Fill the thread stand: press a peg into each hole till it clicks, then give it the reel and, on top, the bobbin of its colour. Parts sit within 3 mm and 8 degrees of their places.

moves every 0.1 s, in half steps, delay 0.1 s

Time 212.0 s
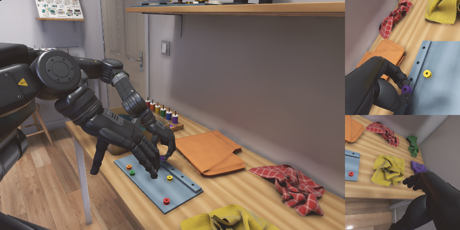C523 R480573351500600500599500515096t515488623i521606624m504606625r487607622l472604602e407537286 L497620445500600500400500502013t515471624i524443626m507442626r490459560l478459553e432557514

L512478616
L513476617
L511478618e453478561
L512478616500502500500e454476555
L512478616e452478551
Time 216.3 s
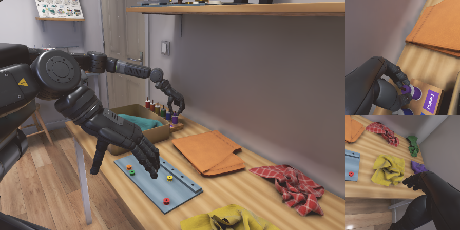C523 R480573351500600500599500514096t515488623i521606624m504606625r487607622l472604602e407537286 L509618540500600500400500505015t515472625i524443626m506441626r490458559l478459553e408554540

L500498500500504500500t500502500i500497500m500497500
L497498501500504500500t500503500i500496500m500497500
L497490501t500507500i500489500m500491500r500500502l500500502
L497482501t500508500i500487500m500489500r500501505
L498462499t500504500
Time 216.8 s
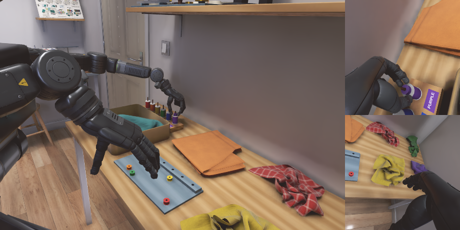C523 R480573351500600500599500514096t515488623i521606624m504606625r487607622l472604602e407537286 L509616540500600500400500508031t515479625i524433626m506432626r490458561l478459555e408554540

L496446495r500501504l501501504
L484436471500506500500t500499500r500500502l501502503
L471438445500514500500r500500502l501501503
L456460419500520500500e467476523
L449484406500524500500l500500501e469484519
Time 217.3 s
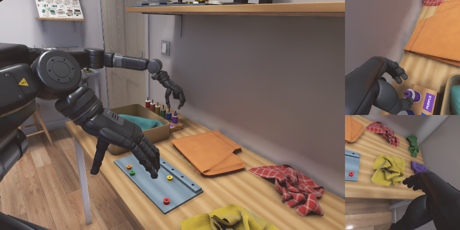C523 R480573351500600500599500514096t515488623i521606624m504606625r487607622l472604602e407537286 L504604531501600500401500515037t515479625i524427626m506428626r490459565l479461559e403548544

L445504397499526502500
L446510395499526502500
L444514394499526502500
L445512397498526499500
L446512399498524499500
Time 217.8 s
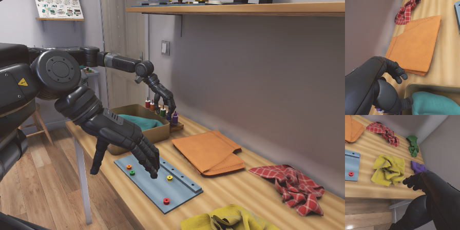C523 R480573351500600500599500514096t515488623i521606624m504606625r487607622l472604602e407537286 L491606505500600501407500537037t515479625i524427626m506428626r490459566l479461559e398548547

L445512397499526502500e500500500
L445512397499526502500e513498493
L446512395499526502500
L447518398500524500500
L449526401500524500500
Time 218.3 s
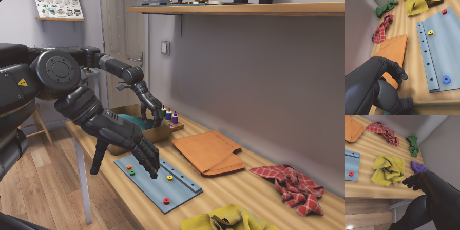C523 R480573351500600500599500514096t515488623i521606624m504606625r487607622l472604602e407537286 L478610480500600500417500556037t515479625i524427626m506428626r490459566l479461559e400549545

L455548416500522500500
L465566435499516502500
L478576461497510501500
L491570484
L496554498e507518492
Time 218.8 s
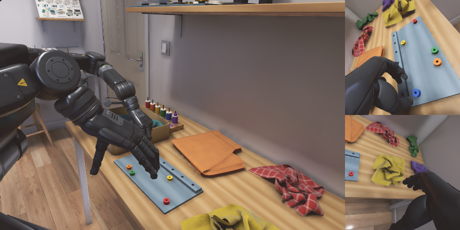C523 R480573351500600500599500514096t515488623i521606624m504606625r487607622l472604602e407537286 L470625466500600500424500565037t515479625i524427626m506428626r490459566l479461559e405558541

L499536502e505510496
L499516502
hold
hold
L499498502
hold
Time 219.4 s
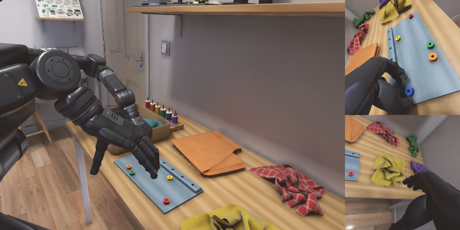C523 R480573351500600500599500514096t515488623i521606624m504606625r487607622l472604602e407537286 L470630466500600500424500565037t515479625i524427626m506428626r490459566l479461559e406559541

hold
hold
L501500503
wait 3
L499512502t500493500i500507500m500506500
L498524504
L498526504t500493499i500507499m500506499
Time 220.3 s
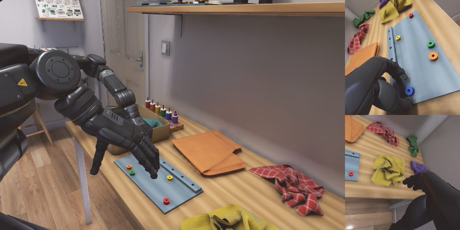C523 R480573351500600500599500514096t515488623i521606624m504606625r487607622l472604602e407537286 L471632466500600500424500565031t515476625i524431626m506431626r490459566l479461559e406560541

L499514502t500494499i500507499m500506499
L500504500t500495500i500506500m500506500
hold
Lt500497500i500505500m500505500
Lt500501500i500501500m500503500
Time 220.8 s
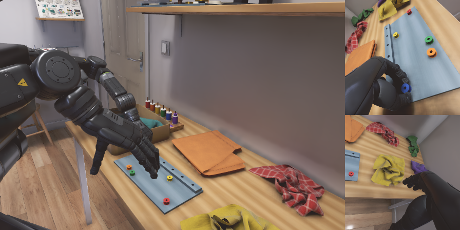C523 R480573351500600500599500514096t515488623i521606624m504606625r487607622l472604602e407537286 L471635466500600500424500565016t515469625i524439626m506439626r490459566l479461559e406561540

Lt500495499i499503499m500502499
Lt501492498r500500497l500500498
Lt501491498i499503499m500502499l501500497
L499494502m500503499r500500497
L497484501t500494499r500500497l501499498
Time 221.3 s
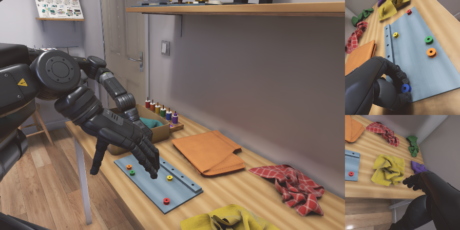C523 R480573351500600500599500514096t515488623i521606624m504606625r487607622l472604602e407537286 L471635466500600500424500565014t515468625i524440626m506439626r490459563l479461557e406561540

L500464500t500495499l500499498
L500442500r500499498
L502420508
L505402521500496500500
L514404544500492500500
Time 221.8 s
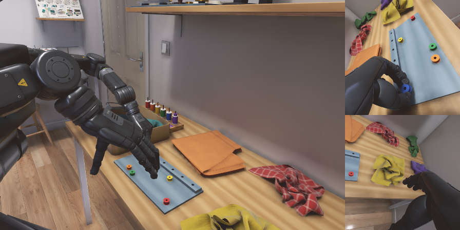C523 R480573351500600500599500514096t515488623i521606624m504606625r487607622l472604602e407537286 L471622467500600500424500565014t515469625i524440626m506440626r490459560l479460555e404555543

L525424575500486500500
L532452600502482501500e462468523
L535470611500480500500
L538480614500480500500
L539484615500480500500
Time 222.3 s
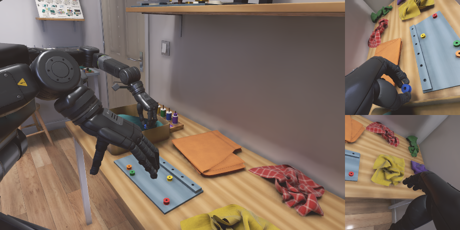C523 R480573351500600500599500514096t515488623i521606624m504606625r487607622l472604602e407537286 L478608488500600500416500554014t515469625i524440626m506440626r490458560l479460555e395548548

L539484615500480500500
L538486614500478500500
L538484614500478500500e494490503
L539484615502480501500
L539482615503480499500
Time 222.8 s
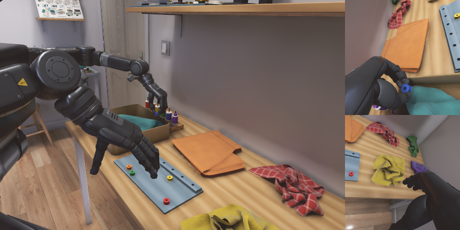C523 R480573351500600500599500514096t515488623i521606624m504606625r487607622l472604602e407537286 L488604516500600499408500538014t515469625i524440626m506440626r490458560l479460555e393547549

L539484612501480498500t501494498
L537490612500478500500t501493498
L536496609500480500500r500500499
L530512592502484501500m500504498l500500499
L523526570503488499500
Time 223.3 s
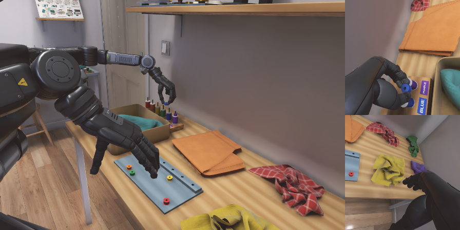C523 R480573351500600500599500514096t515488623i521606624m504606625r487607622l472604602e407537286 L497602544499600499403500523014t515468624i524440626m506440626r490459560l479460555e398549546

L514534544503492499500
L506530522
L501520507501498498500
hold
hold
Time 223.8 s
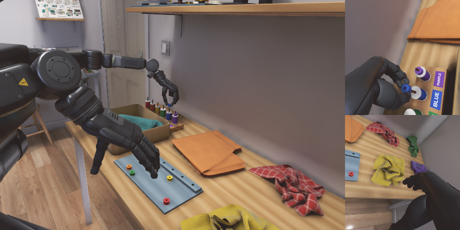C523 R480573351500600500599500514096t515488623i521606624m504606625r487607622l472604602e407537286 L500610552500600500402500518013t515468624i524440626m506440625r490459559l478460554e401552545

hold
hold
hold
L499496497
hold
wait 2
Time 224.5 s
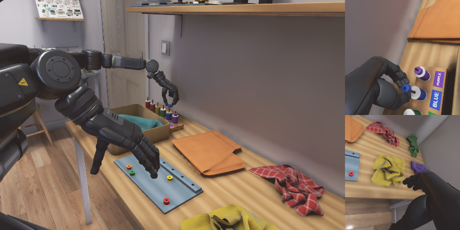C523 R480573351500600500599500514096t515488623i521606624m504606625r487607622l472604602e407537286 L500609551500600500402500518013t515468624i524440626m506440625r490459559l478460554e401552545

L496500500
L494502499
hold
L497502501
L497508501e503498499
L498516499e504500497
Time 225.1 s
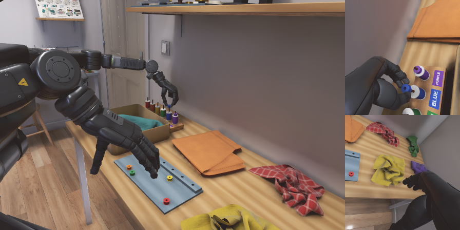C523 R480573351500600500599500514096t515488623i521606624m504606625r487607622l472604602e407537286 L499611552500600500402500518013t515468624i524440626m506440625r490459559l478460554e401552545

L498524499
L498532499
L498528499
L498516499
L498506499
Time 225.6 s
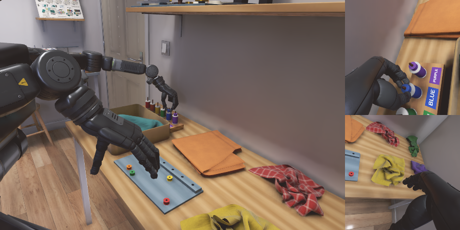C523 R480573351500600500599500514096t515488623i521606624m504606625r487607622l472604602e407537286 L499617552500600500402500518013t515468624i524440626m506440625r490459559l478460554e401554544

hold
hold
hold
L498498499500498500500t500497499i500502499m500502499
Lt501500500i500501500m500501500
L498498499500496500500t500501500i500499500m500499500
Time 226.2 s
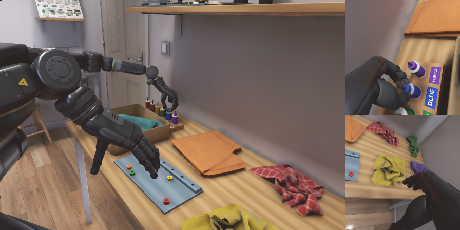C523 R480573351500600500599500514096t515488623i521606624m504606625r487607622l472604602e407537286 L499618551500600500401500517014t515469624i524440625m506440625r490459559l478460554e401554544

L498498499500496500500t500501500i500498500m500498500
L498498499500496500500t500502500i500497500m500497500
L498496499t500503500i500497500m500497500
L498490499500498500500t500508500i500491500m500492500r500500502l500500502
L498482499i500490500m500491500r500501504l501502503
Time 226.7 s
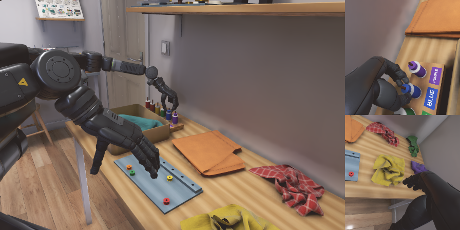C523 R480573351500600500599500514096t515488623i521606624m504606625r487607622l472604602e407537286 L499617551500600500401500514021t515472625i524437626m506436625r490459559l478460554e401554544

L498464499r500501505
L497446496r500501504l501501503
L492432473
L484434446500498500500r500500502
L477456417500496500500l500500501e471468516
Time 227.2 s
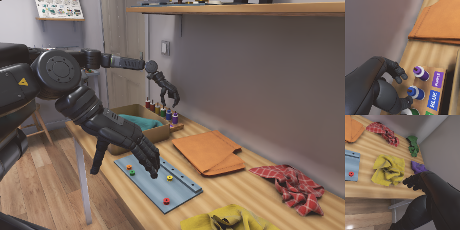C523 R480573351500600500599500514096t515488623i521606624m504606625r487607622l472604602e407537286 L499607548500600500401500514036t515478625i524427626m506428626r490460565l479461558e398549547

L471482400500494500500
L469504390500494500500l500500501
L470512388498494499500
L470514388498494499500
L470516388
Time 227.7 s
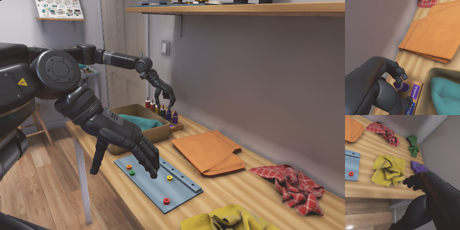C523 R480573351500600500599500514096t515488623i521606624m504606625r487607622l472604602e407537286 L492605523500600500400500509036t515478625i524427626m506428626r490460566l479461559e393546549

L469516385499496502500e521502491
L469518387499494502500e527504488
L470516388500494500500e534504484
L469516390500494500500
L470516388499494502500
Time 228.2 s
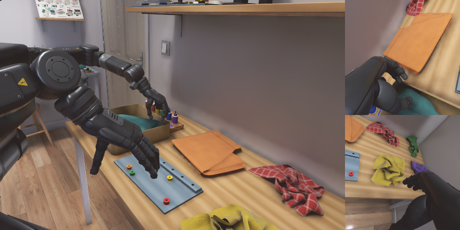C523 R480573351500600500599500514096t515488623i521606624m504606625r487607622l472604602e407537286 L485609496500600501400500505036t515478625i524427626m506428626r490460566l479461559e400547545

L469516390497494501500
L469516390498494499500
L469516390500496500500e564516453
L470514388500496500500e569516444
L470516388500494500500e570522436
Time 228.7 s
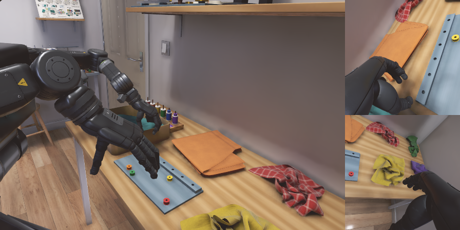C523 R480573351500600500599500514096t515488623i521606624m504606625r487607622l472604602e407537286 L477613468500600500400500500036t515478625i524427626m506428626r490460566l479461559e415552535

L469518390e567528427
L470518392500494500500e567528420
L470528397e560532416
L474538406500496500500e550538418
L478550428e533542431
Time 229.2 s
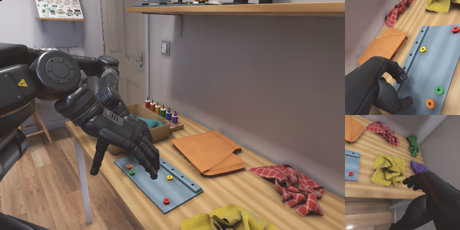C523 R480573351500600500599500514096t515488623i521606624m504606625r487607622l472604602e407537286 L471619441500600500400500496036t515478625i524427626m506428626r490460566l479461559e430560516

L486552456500498500500e517540452
L493544480e505530475
L496532491e501520487
L496518498
hold
